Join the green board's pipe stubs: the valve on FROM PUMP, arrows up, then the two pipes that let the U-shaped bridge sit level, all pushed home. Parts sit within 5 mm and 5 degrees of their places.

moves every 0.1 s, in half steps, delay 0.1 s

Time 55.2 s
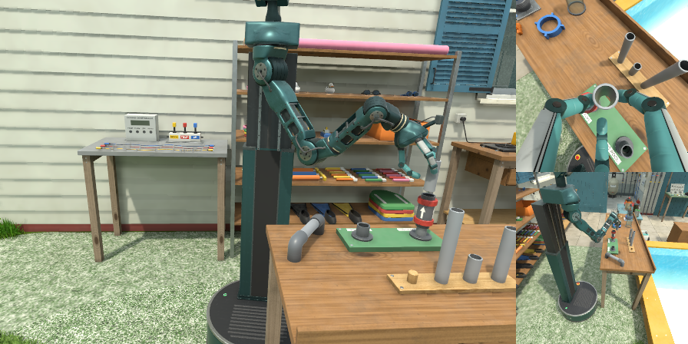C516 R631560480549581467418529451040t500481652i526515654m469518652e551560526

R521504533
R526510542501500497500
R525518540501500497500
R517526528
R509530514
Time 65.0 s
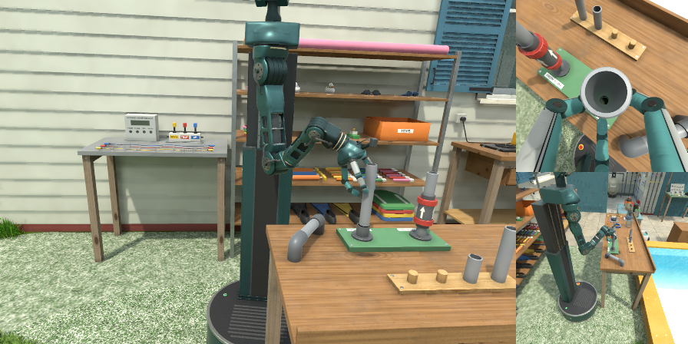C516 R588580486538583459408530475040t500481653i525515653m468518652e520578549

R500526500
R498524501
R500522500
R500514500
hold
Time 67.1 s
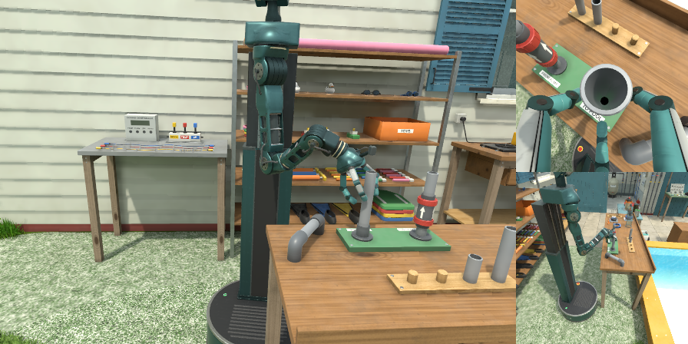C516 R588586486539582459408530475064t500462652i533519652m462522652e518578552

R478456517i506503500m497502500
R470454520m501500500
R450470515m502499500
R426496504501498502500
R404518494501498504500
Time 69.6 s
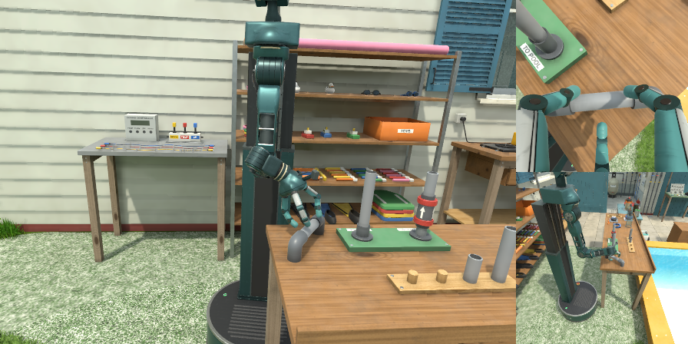C516 R542604477543585471416526453076t500454652i540523652m460523652e510578549

R511526495500490500500
R511524495
R508516498
R502506499
hold
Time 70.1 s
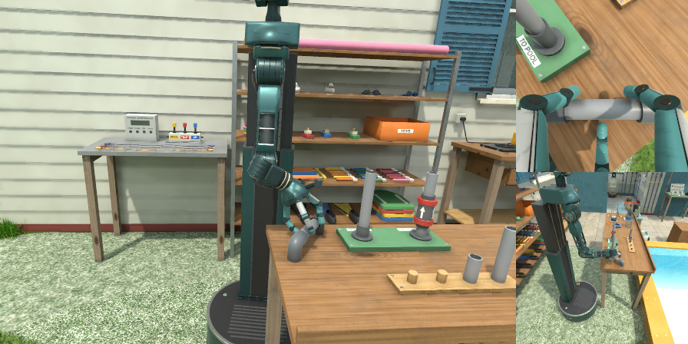C516 R545610475545585473419526447076t500454652i540523652m460523652e510578546

hold
Rt500510500i491495500m509495500
Rt500511500m507496503
Rm515492498
Rm516491496
Ri498499500m517490495
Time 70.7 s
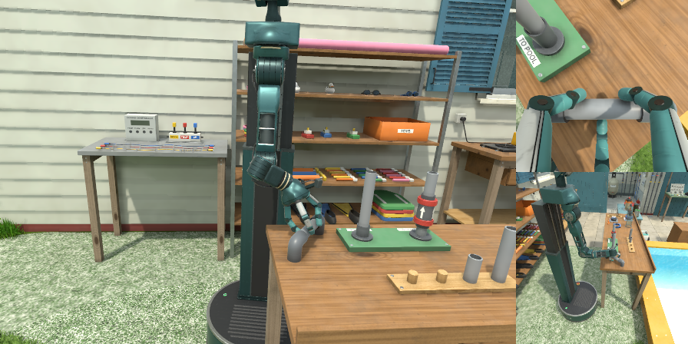C516 R544610475545585473419526448055t500464652i532518652m470517653e510578546

Rm515492495
Ri498499500m515491493
Rt500501500i497498500m516491492
Rt500502500i496498499
Rt500503500i494497499
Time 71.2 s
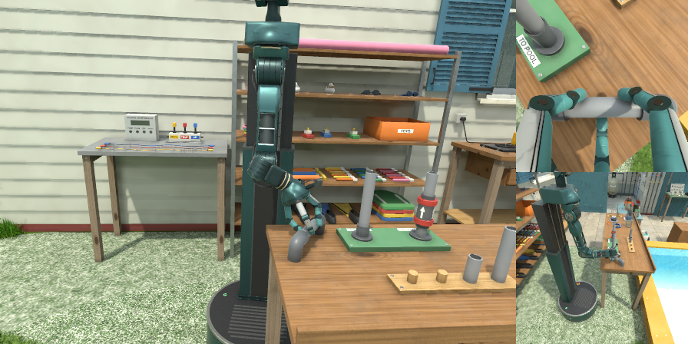C516 R544610475545585473419526448049t500464653i532518653m478513650e510578546

Rt500505500i493496498
Ri492496498
R500496500
R503480501
R508456504
R522434518
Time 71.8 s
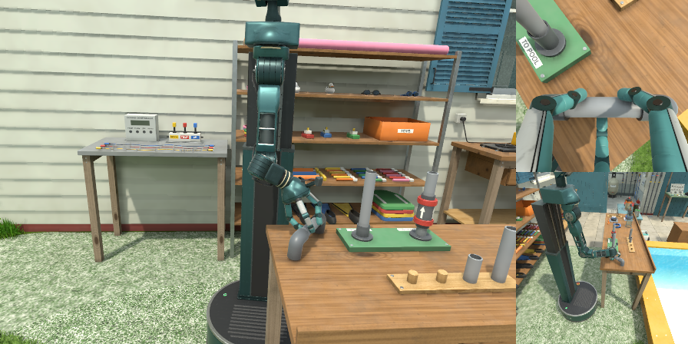C516 R545607476545585474419526448048t500465653i531518653m478513650e510578546

R539418532
R555414542500498500500
R562416544
R568418544500500500500
R571420541500504500500
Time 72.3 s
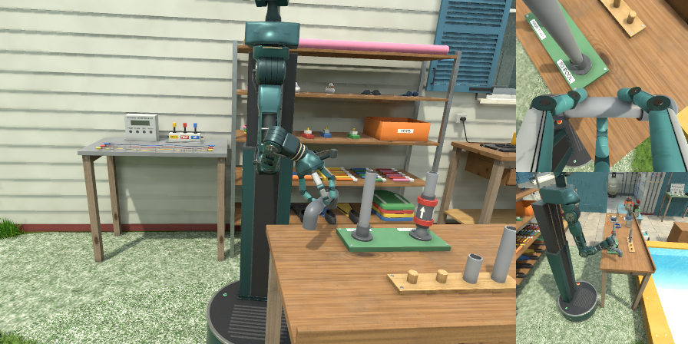C516 R557586485544586473419526447048t500465653i531518653m478513650e512578546

R574420536500514500500
R575420533501524497500
R574424529501532497500
R574428521499538498500
R571434512500540500500
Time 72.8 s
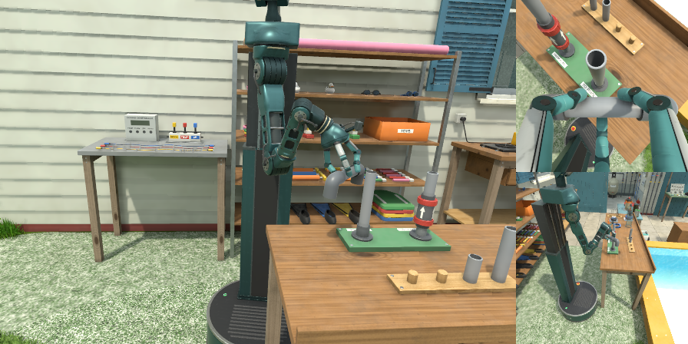C516 R576566493538586466410525464048t500465654i531518653m478513650e521576541

R569438506499538498500
R566440498499538498500
R565444488499540498500
R564446478500540500500
R565450467500540500500
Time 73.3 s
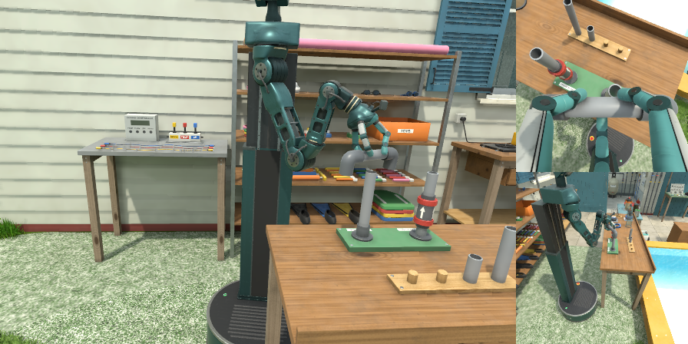C516 R593551492524586455403526497048t500465654i531518653m478513650e542569534

R564456451498540501500
R564464436498538501500
R560476429497534499500
R555490433497528499500
R546502459498520501500
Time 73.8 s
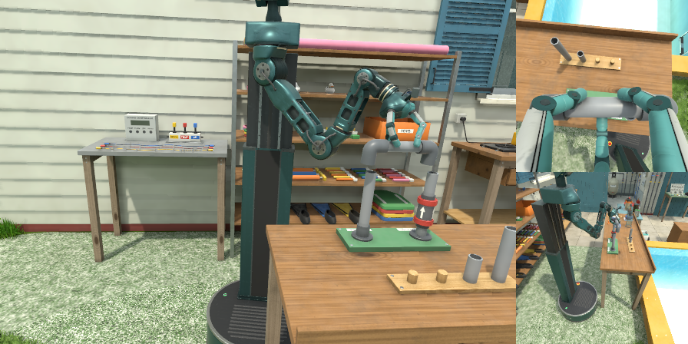C516 R610542478508586449408526529048t500465654i531518653m478513650e561556530

R534508487500512500500
R520506502
R505502503497502499500
R498500501497500499500
hold
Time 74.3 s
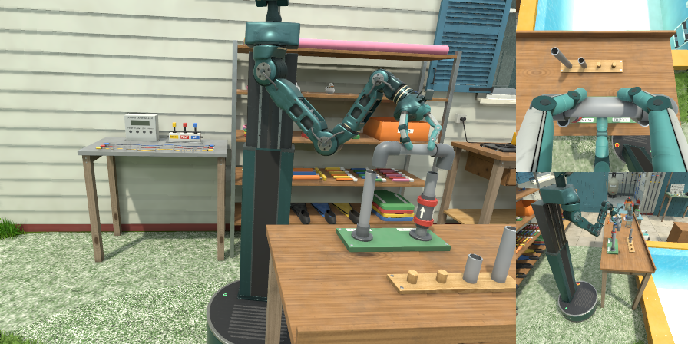C516 R616543475504585448410526536048t500465654i531518653m478513650e565552530

hold
hold
hold
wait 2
R495500518497500499500
R493504538493500498500
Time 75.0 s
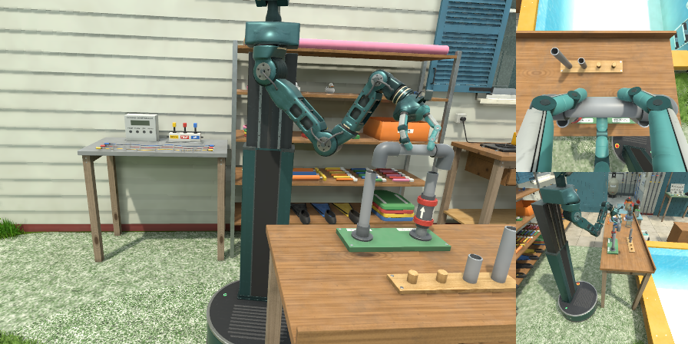C516 R616543475504585448410526536048t500465654i531518653m478513650e565552530

R492512549491498499500
R491520547491498499500
R495526531495500497500
R498528515
R499528504
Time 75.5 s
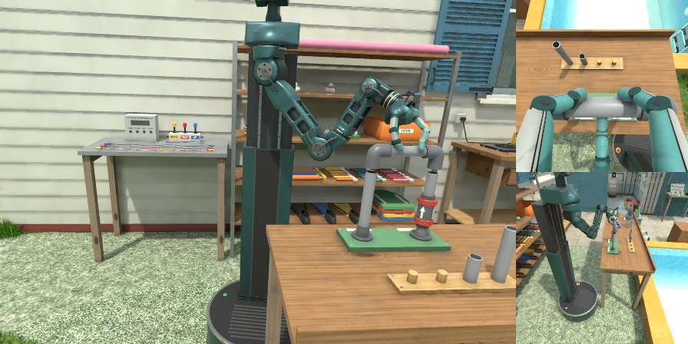C516 R614547484506582443411530533048t500465654i531518653m478513650e561559539

R500526500
R500526500
R498524501
R498524501
R498522501
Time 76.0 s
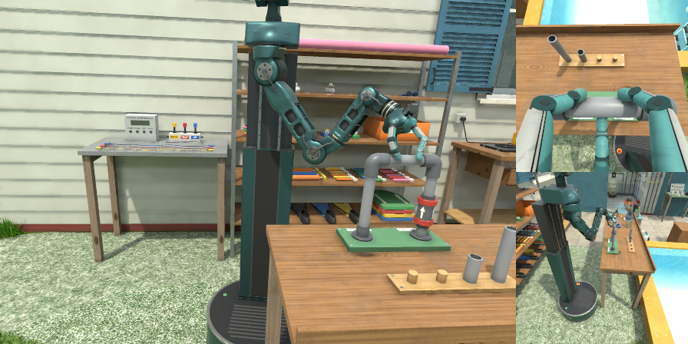C516 R614554485506582443411530534048t500465654i531518653m478513650e557563541

R500514500
hold
Rt500501498i499499499
Rt500501497i498499499
Rm511494495
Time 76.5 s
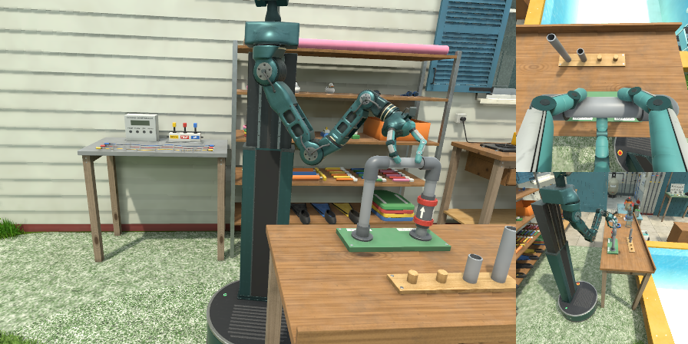C516 R614556485507581442411531533048t500465654i531518653m478513650e555564542

R498504501t500501500i499499500m504498499
R500498500t500500502i500500501m499500501
R500498500t500499502i501500501m499501501
Rt500498501i502501500m499501500
Rt500497500i502501500m499501500
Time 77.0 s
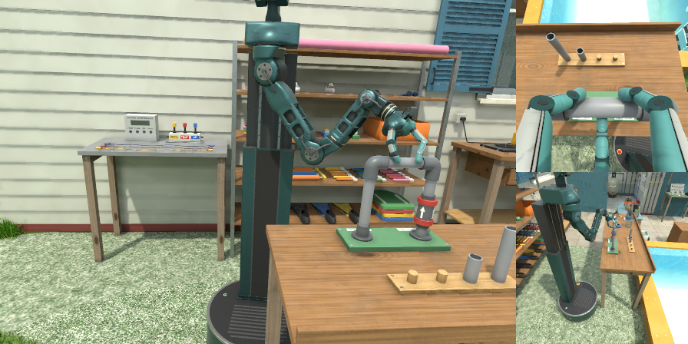C516 R614556485506582443411530534051t500463653i532518653m476514651e556564542

Rt500494500i505503500m494504500
Rt500489499i511506500m485509501
R500498500t500492499
R499486509t500496499i506503499m490506501
R497470518i500500499
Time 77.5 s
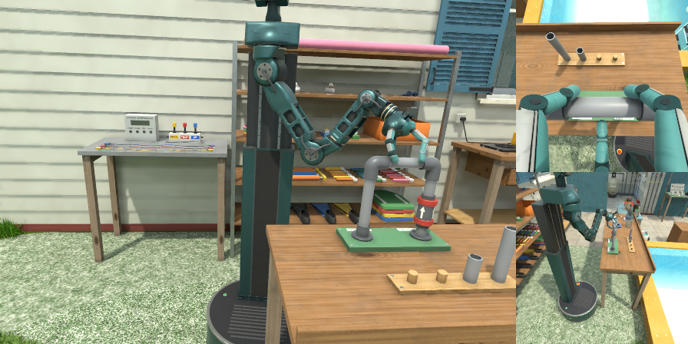C516 R614555485506582443411530534076t500453653i542524653m463521652e556564542

R498452526t500501500i498499500m498501501
R497438530
R497430532
R498428528
R498428521
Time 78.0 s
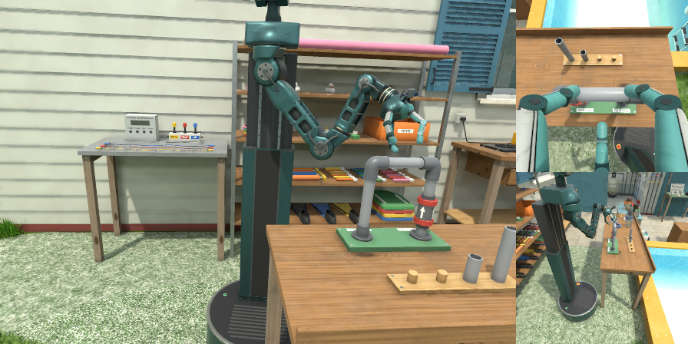C516 R613541492507582443411531533077t500454652i541523653m460523653e563559542

R497432518
R497444511
R498460507
R499478503
hold
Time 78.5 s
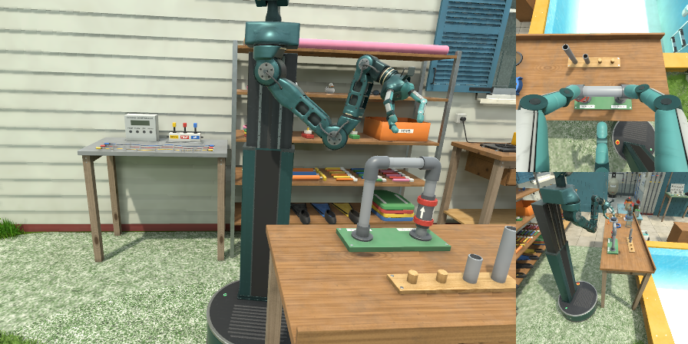C516 R613527496506582443411530534077t500454652i541523653m460523653e574548541

hold
hold
hold
hold
hold
